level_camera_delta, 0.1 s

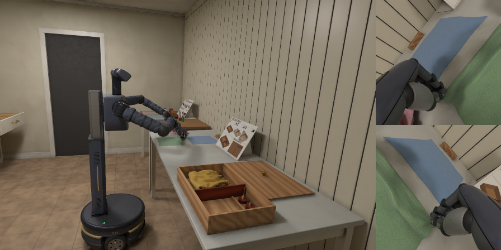R -27 549 1978, 14 99 3, 81 -13 57, 0, tips 15 42 124, 21 52 126, 3 46 124, -13 47 121, -27 49 109. L -82 551 2210, 14 99 3, -98 13 12, 0, tips 15 -46 122, 22 -50 126, 5 -47 126, -13 -47 122, -27 -49 109. Base. Camera 605, 1 21 98, 100 -4 0

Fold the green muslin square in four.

R485488497500499496500t505536479i497475488m503492495r500500500l500501500 L485487496501499497501t506470482i497523489m500511493r500500500l500500500
